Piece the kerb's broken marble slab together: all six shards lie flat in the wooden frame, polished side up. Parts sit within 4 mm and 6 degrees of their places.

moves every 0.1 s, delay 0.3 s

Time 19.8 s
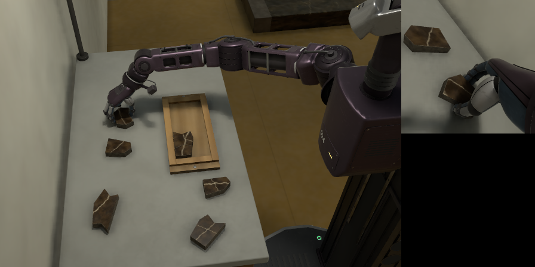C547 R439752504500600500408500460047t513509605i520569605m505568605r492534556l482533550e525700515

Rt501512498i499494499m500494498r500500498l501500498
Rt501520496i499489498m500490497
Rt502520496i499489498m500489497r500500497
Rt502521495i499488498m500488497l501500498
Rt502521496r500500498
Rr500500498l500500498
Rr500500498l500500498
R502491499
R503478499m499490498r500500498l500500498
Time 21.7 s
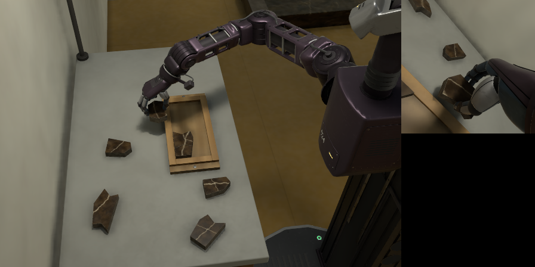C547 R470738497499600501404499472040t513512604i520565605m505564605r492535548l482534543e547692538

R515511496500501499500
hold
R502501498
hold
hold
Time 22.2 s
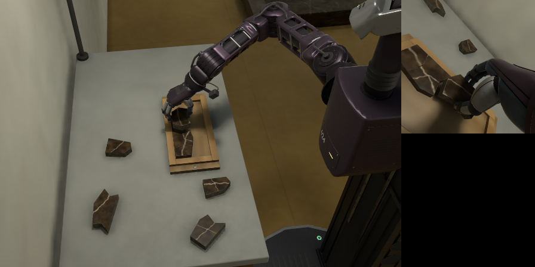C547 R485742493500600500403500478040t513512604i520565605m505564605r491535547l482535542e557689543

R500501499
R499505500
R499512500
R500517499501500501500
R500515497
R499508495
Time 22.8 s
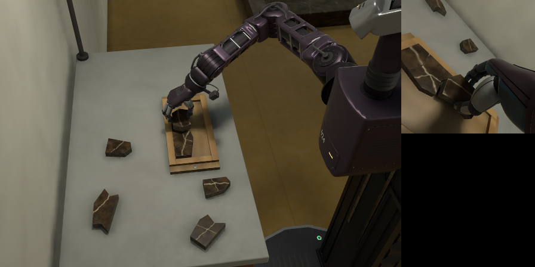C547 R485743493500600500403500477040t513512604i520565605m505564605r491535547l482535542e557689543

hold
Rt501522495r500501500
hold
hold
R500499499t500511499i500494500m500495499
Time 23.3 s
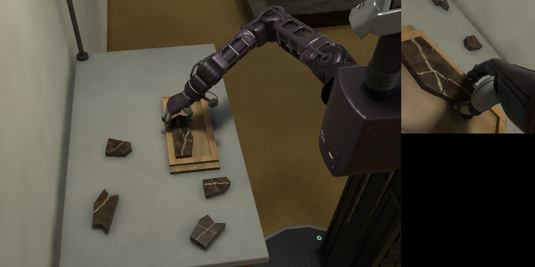C547 R484749492499600501403500477040t513512604i520565605m505564605r491535547l482535542e556692542

Rt501500500i500499500m500499500r500499500
Rt500498500i500502500m500502500
R501498499t500496500i500504500m500504500
Rt500496500i500506500m500506500r500500501l500500501
Rt500497500i500503500l500499502
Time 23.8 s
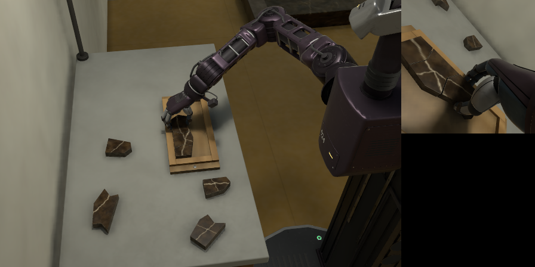C547 R484749492499600501403499477042t513511605i520566605m505565606r492536547l482535542e556692542

Rt500499500r500499505l500498505
Rr500499504l500499503
Rt500501500
R500500499r500500502l501500501
hold
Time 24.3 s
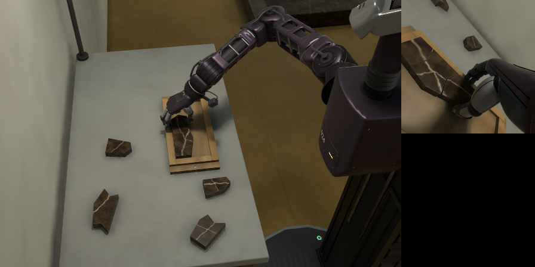C547 R484748492499600501403499477052t512507604i520571605m505571606r492534550l482533546e556692542

R500500499r500500502l500500501
Rr500500502l500500501
Rl500500501
Rl500500501
R499493499t500488500i500512500m500512500r500500501l500500501
R496480497t500483499i500516500m500518500l500500501
R485473492500502500500e487495495
R468477484500504500500i500507499l501500501
R452486476500505500500
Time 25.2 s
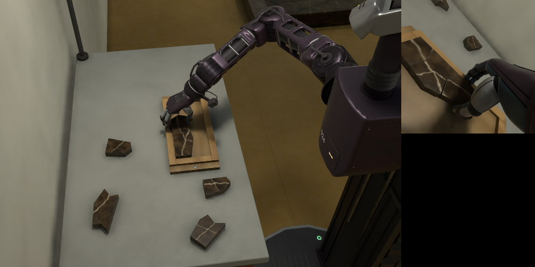C547 R484748492499600501403500477056t512505605i520574606m505574606r492534555l482533549e556692542

R443495472500505500500t500499500
R439498470500506500500
R440499471500507500500
R445503473500506501500
R454510477500505501500e467504456
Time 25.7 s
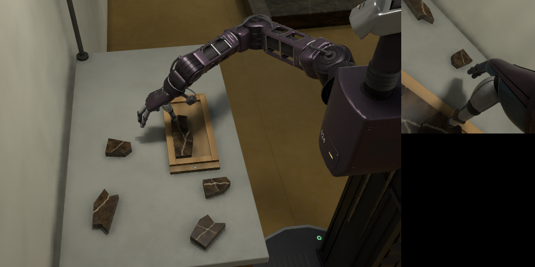C547 R467739484500600500401500483081t512490603i520588604m505589606r492534555l482533550e541695533

R468517484500504501500
R483520492
R495518497
hold
hold
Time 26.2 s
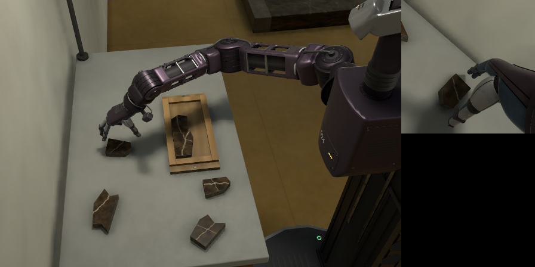C547 R442742473501600500400501492081t512490603i520589604m505589606r492534555l482533550e522699511

R501500499
hold
R501501500t500505501i500494501m500496500
R501507500i500492501
R501512500t500505501m500496500
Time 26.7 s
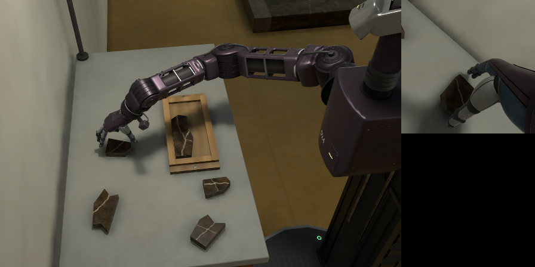C547 R440747472500600500400500493081t512490603i520589604m505589606r492534555l482533550e521701509

R500511499i500495500m500496500
R500507499i500498500m500496500
Ri499500500m500496500
Rt500496499i500501500m500496499
Rm500496500
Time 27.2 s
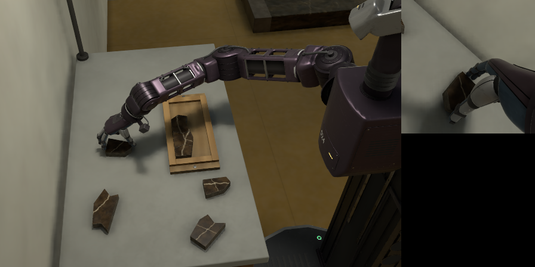C547 R440751472500600500400500493075t512495604i520581605m505584606r492534555l482533550e522703508

Rt500498500i500499500m500499500
Rt501507502i500495501m500496500r500500499
Rt501517503i500491501m500492500r500500497l500500498
Rt501523503i499488501m500490499
Rm500490499
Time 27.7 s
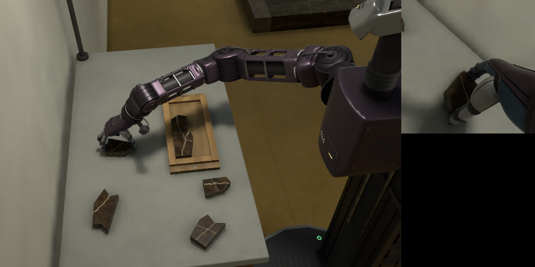C547 R440752472500600500400500493076t512492604i520581605m505579605r492534555l482533550e522703508

Ri499488500m500489499r500500498l501500498
Rr500500498
Rr500500498l501500498
R502491499t501521502r500500498l500500498
R503478499
R509467499500493501500r500500498l500500498
R521465499500483500500
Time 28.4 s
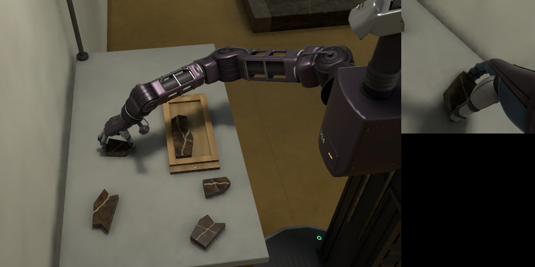C547 R440752472500600500400500493069t512497605i520578605m505577605r492534551l483533546e522703508

R533473499500474500500
R542485500500467500500t500520502r500501499l500501499
R547495500500463500500
R548499499500461500500
R548499498500461500500
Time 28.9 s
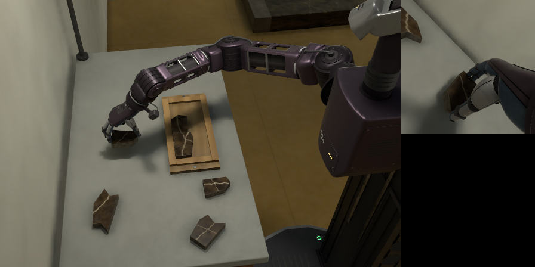C547 R447740472500600500403500474069t513497605i520578605m505577605r492534549l482533544e525698516

R548499498500461499500r499501499l500501500e519493520
R549499499500460499500
R549499499500460499500
R547499499499461499500
R547499499499462499500
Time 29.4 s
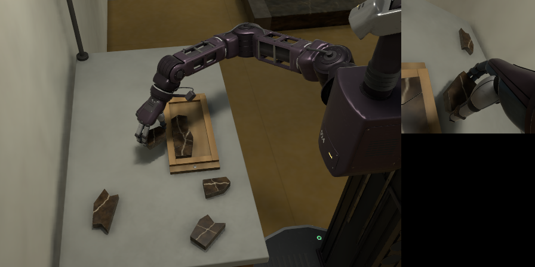C547 R469739472499600500438500422069t512497605i520578605m505577605r492535548l482534543e537696529

R543500498500465499500
R539501499500469500500
R530505499500475500500
R520510499500483499500
R512510499500491499500
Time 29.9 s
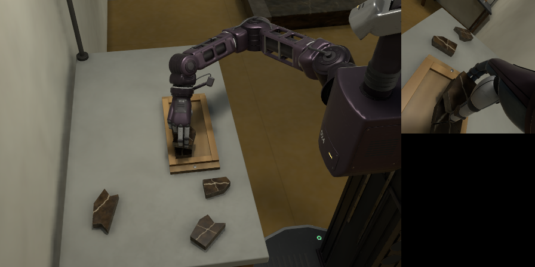C547 R492738471500600500497500400069t512497605i520578605m505577605r491536547l482535543e543695534

R506506499500496499500
R502501499
hold
hold
R500500499500500501500
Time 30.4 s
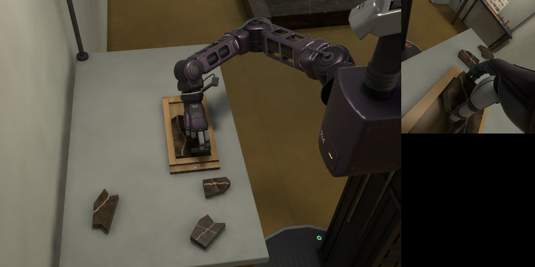C547 R501742471500600500523500403069t512497605i520578605m505577605r491536547l482535543e544697534

R500501499500500502500
R501503499500499503500
R501504499
R501505499
R500505499
R500506499
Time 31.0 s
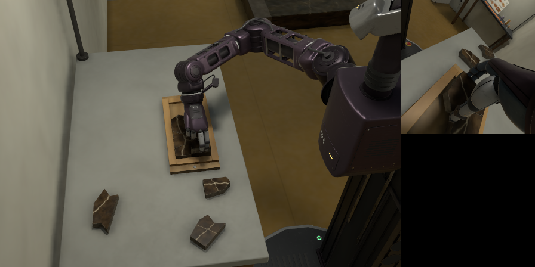C547 R501743471498600500524500403069t512497605i520578605m505577605r491536547l482535543e544697535

R501506499
R501506499
R501505499
R501504499
R501503498
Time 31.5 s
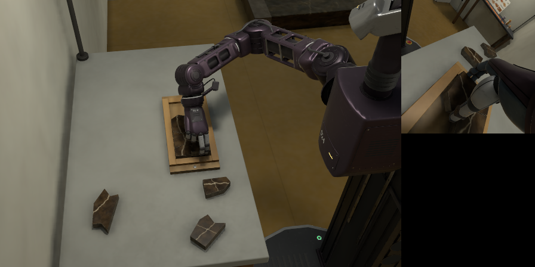C547 R501746471497600500524500403069t512497605i520578605m505577605r491536547l482535543e544698534

hold
R500500498
hold
hold
R501498499t500518502i500490501m500491499
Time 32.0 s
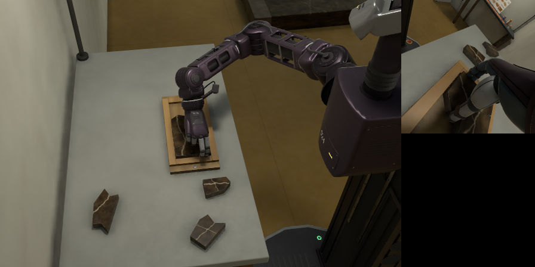C547 R501749471497600500525500403069t512497605i520578605m505577605r491536547l482535543e544699534

Rt500508502i500495501m500496500
Rt500499500i500501500m500501500
Rt500498500i500503500m500503500
Rt500498500i500505500m500505500
hold
Rt500499500m500503500
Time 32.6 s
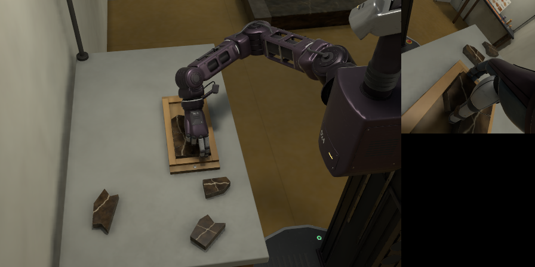C547 R501748471497600500525500403071t512495605i520579605m505578605r491536547l482535543e544699534

Rt500498500i500504500m500506500r500500501l500500501
Rt500499500r500499504l500499503
R501498498t500504500i500498500m500498500r500498508l501498507
R501487495500499500500t500504501i500497501m500497500
R501474488500497500500t500510502i500494501m500494500r500500502l500499502
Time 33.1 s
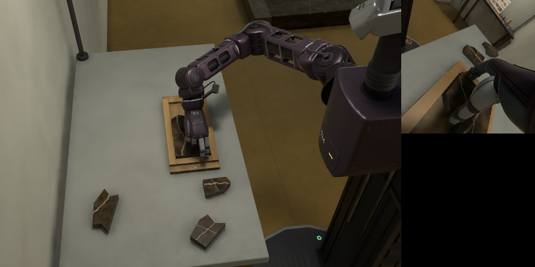C547 R501748471497600500525500403081t512492604i520586605m505585606r491535548l482535544e544699534

R502474469500490500500t500515502i499492501m500493500r500500498l500500498e478491486
R503482449500484499500t500515501m500493500e462489472
R504492434501479499500t500495498i500501499m500501500r500500502l500500502e452485459
R505497427501477499500t500490498r500500502l500500501e450486448
R505499426501476499500l500500501e452484438
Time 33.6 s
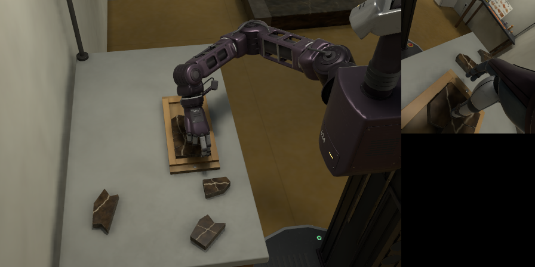C547 R501740463497600499533500406061t512505606i520578606m505578605r491534553l482533548e540697532

R506500426500476500500i500502500r500500501l501500501e458485431
R506499426500476500500e465484425
R506500427500477500500e474483422
R505504434500479500500e483484424
R505510445500482500500e492491432
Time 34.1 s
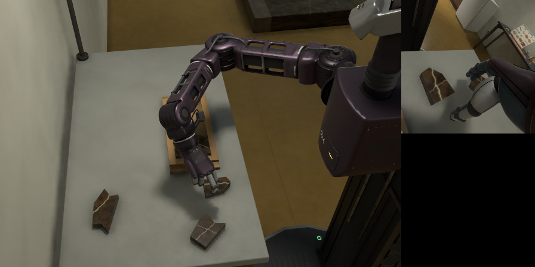C547 R503739427499600500567500426070t512498604i520581605m505581605r491534555l482533550e516690505

R504517466499489500500e498503455
R502522484499495500500e501510477
R501516496e501510492
hold
hold
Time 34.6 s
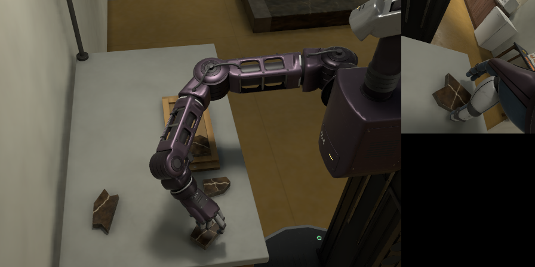C547 R504743402501600501585500448071t512498604i520581606m505581605r491534556l482533550e508685471

R501500500
hold
hold
R501507500t500505500i500496500m500496500
R501513500m500495500
R502513500t500505500i500496500
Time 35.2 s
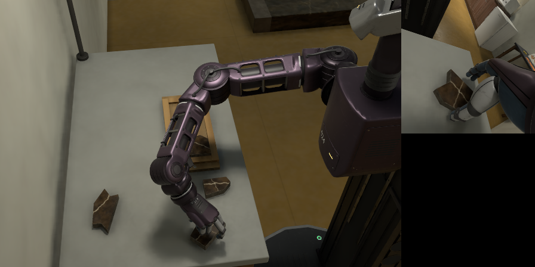C547 R504747401500600500586499449071t512498604i520581606m505581605r491534556l482533550e509688469

R501507500t500505500i500496500m500495500
Rt500505500i500496500m500495500
R501500499t500505500i500496500m500495500
Rt500504500i500496500m500495500
Ri500499500m500498500
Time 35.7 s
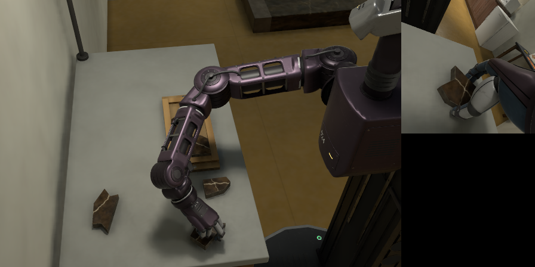C547 R504752402501600500586499448058t513505605i520575606m505574605r491534556l482533550e509690468

Rt500512499i500496500m500495499r500500498l500500498
Rt501520498i500492500m500491498
Rt501522497i499491500m500490498r500500497
Rt501523497i499489500m500488498l501500498
Rr500500498
Rr500500498l501500498
Rr500500498l500500498
R501492500
R501478501r500500498l500500498
R499468511500507500500e497477521
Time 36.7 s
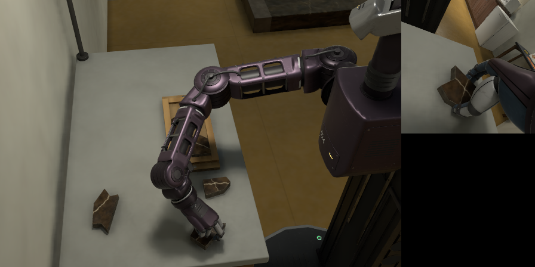C547 R504752401500600500586499448051t513508605i520573606m506571605r492534551l483533546e509691468

R496466527500517500500
R492474544500527500500t502522496r500501498l500501499
R489486557500535500500
R488495562500538500500e521487578
R488498563500539500500e528489572
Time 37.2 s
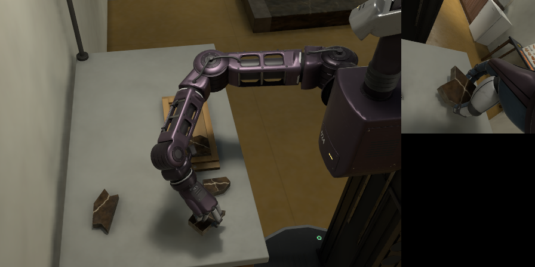C547 R504742406500600500580500440051t512508605i520573606m506571605r492533549l482533544e508683477

R489499562500539499500e535489567
R489499562500539499500e538491559
R488499562501539500500
R488498561501538500500
R489499561500538500500
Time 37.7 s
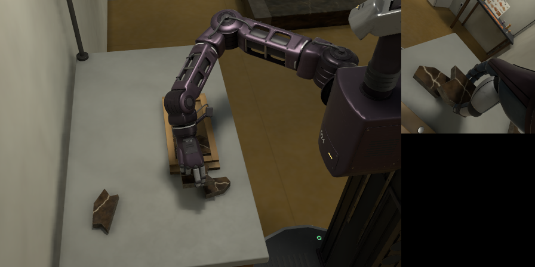C547 R497739439500600499522499402051t513508604i520573606m506571605r492534548l482534543e520677513

R489499562500539500500
R488499562501539500500e544500530
R488499562501539500500e541501524
R488499562501539500500
R488499562501539500500
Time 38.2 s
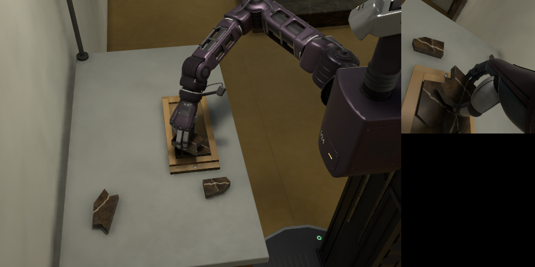C547 R491739471500600499456499410051t513508604i520573606m506571605r492534548l482534543e542676536

R489499557501536500500
R489500551501532500500
R491504539501525500500
R494510526501517500500
R497510513501509500500
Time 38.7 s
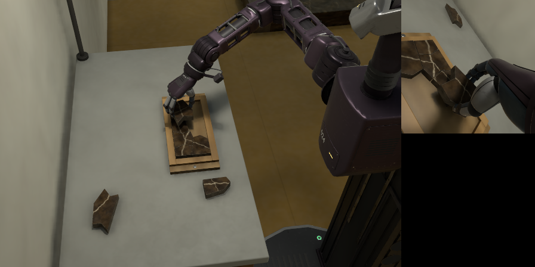C547 R486739501500600499411500454051t513508604i520573606m506571605r492534548l482534543e560678545

R499506505
R500501500500501500500
hold
hold
hold
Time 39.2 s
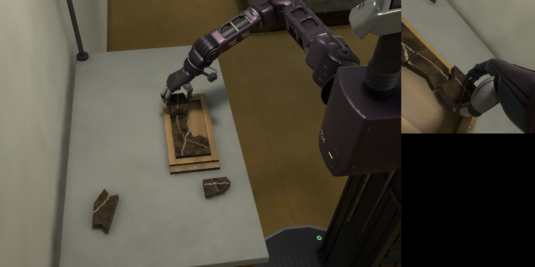C547 R484742511500600500403500474051t513508604i520573606m506571605r492534548l482534543e563679546

R500500499500500501500
R500501499
R501503499500500501500
R501504498
R501505498
R501505499
R501505499
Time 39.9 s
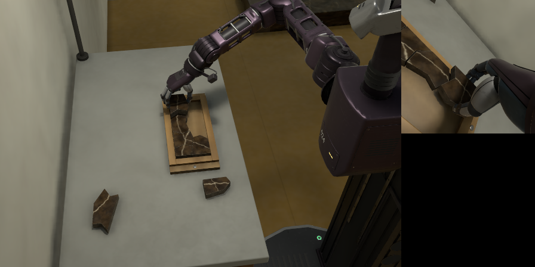C547 R484744511499600499403499474051t513508604i520573606m506571605r492534548l482534543e563679546

R500505499
R500505499
R500505499
R500504498
R499502499500499500500
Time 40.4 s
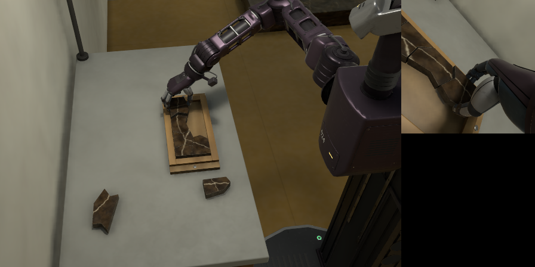C547 R484746511499600499403499474051t513508604i520573606m506571605r492534548l482534543e563680546

hold
R500499499
hold
hold
Rt500516499i500492500m499492499r500501500l500501500
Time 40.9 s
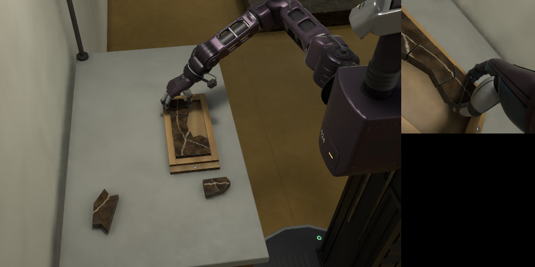C547 R483748511499600499404499474051t513508604i520573606m506571605r492534548l482534543e562680545

Rt500505500i500498500m500498500l500501500
Rt500499500i500501500m500501500r500499500l500499500
Rt500497500i500504500m500504500r500499500l500499500
Rt500496500i500505500m500505500
hold
Rt500496500i500499500r500500501l501500501
R501493499t500498500i500497500r500500503l500500503
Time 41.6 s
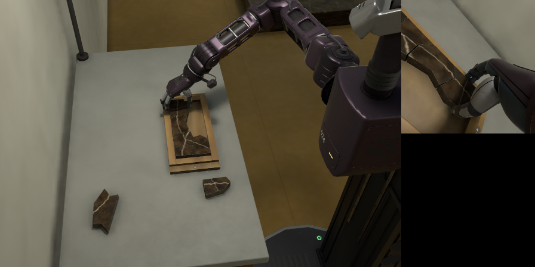C547 R483748511499600499404499474057t513505604i520576606m505574606r492534548l482534543e561680545

R501481499i500498500r500499503
R501470499t500501500r500500505l500499504
R500464499m500499500
R500466499501500499500l501500503
R500472498r500500502
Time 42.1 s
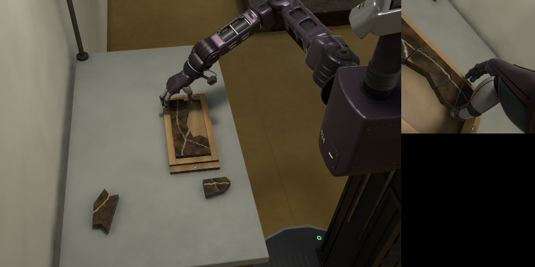C547 R483744511499600499404499474062t513502605i520576606m505577606r492533551l482533546e563680546

R500481498
hold
R500497500
hold
hold
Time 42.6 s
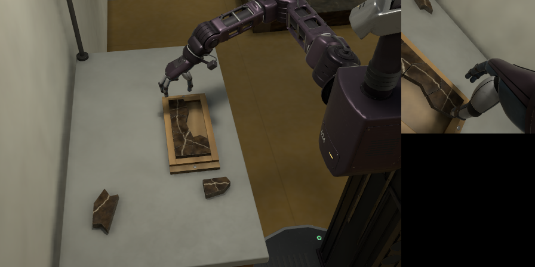C547 R483730510500600500404500474061t513502605i520576606m505576606r492533555l482533550e565678546

hold
R501505499e500504500
R501512499e500511500
R500517499e500517500
R500516499e500517500
Re500511500
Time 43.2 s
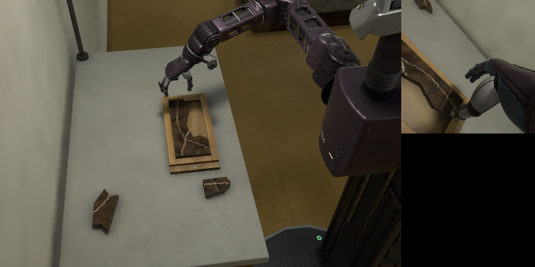C547 R483731511500600500404500474061t513502605i520576606m505576606r492533555l482533550e565678547

hold
hold
hold
hold
R493501485t499497500i500504500m500504500
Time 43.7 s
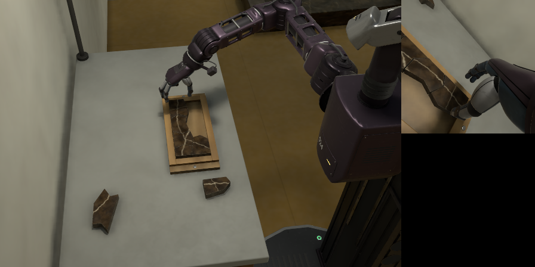C547 R483736511500600500404500474061t513502605i520576606m505576606r492533555l482533550e565684547

R486501469500501500500
R478501453500503500500e459488483
R474502445500504500500t500499500e451486477
R471501439500504500500e446484469
R469501434500504500500
R468501432500504501500
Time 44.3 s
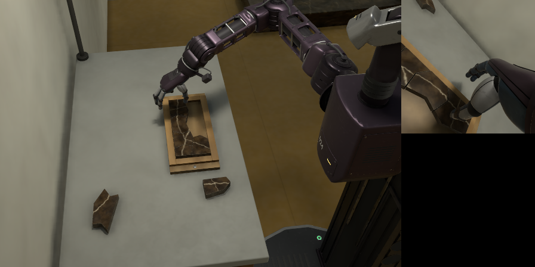C547 R478737501500600500403500475067t512499605i520579606m505580606r492533555l482533550e556682543

R469502432500504501500
R469502433500504500500
R469501433500504500500e458498439
R469501433500504501500
R470501434500504501500
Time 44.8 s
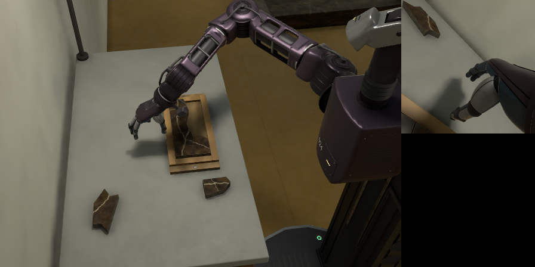C547 R463738470500600500402500482068t512499604i520580606m505580606r492533555l482533550e528677523

R470501434499504501500
R470502435499503501500
R474507443500503501500
R479512453500503501500
R487519471e500518456
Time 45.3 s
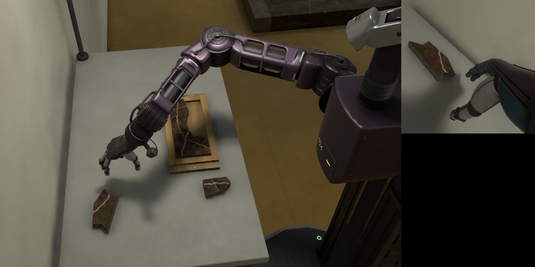C547 R448739440501600500401501488068t512499604i520580606m505580606r492533555l482533550e511679491

R494521487e502513477
R498515498e501508492
Re500504498
hold
hold
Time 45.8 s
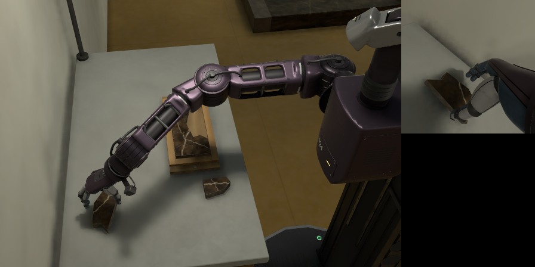C547 R437746417501600500400501493068t513499604i520580606m505580606r492533555l482533550e508687465

hold
R501507500t500505500i500497500m500496500
R501513500
R501513500t500505500m500496500
R501507500t500505500i500497500m500495500
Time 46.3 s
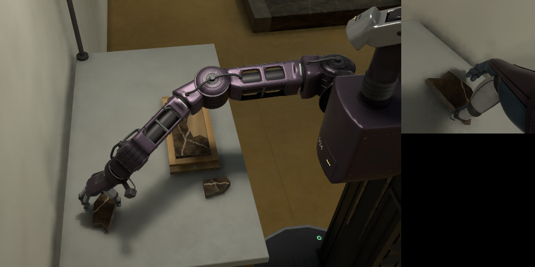C547 R437747417500600500400500493068t513499604i520580606m505580606r492533555l482533550e508688465

R501502500t500505500m500495500
Rt500504500i500497500m500495500
Rt500499500i500497500m500495500
Rt500499500m500500499
Ri500497500
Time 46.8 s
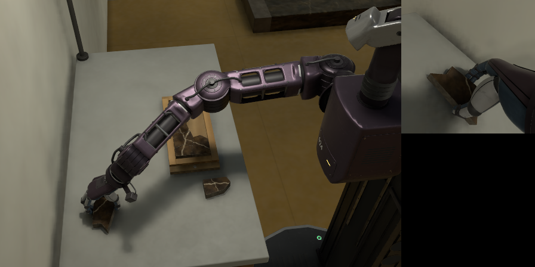C547 R437752418500600500400500492055t513506605i520575606m505573606r492533555l482533550e509690464

Ri500497500
hold
Rt500505500i500499500m500497500
Rt500514499i500496499m500493499r500501498l500500499
Rt501521498i499491500m500490499r500500497l500500498
Rt501521497i499490499m500490498
Rt501522497i499488499m499488498r500500498l501500498
Rr500500498l501500498
Rr500500498
R501498500i500489499r500500498l500500498
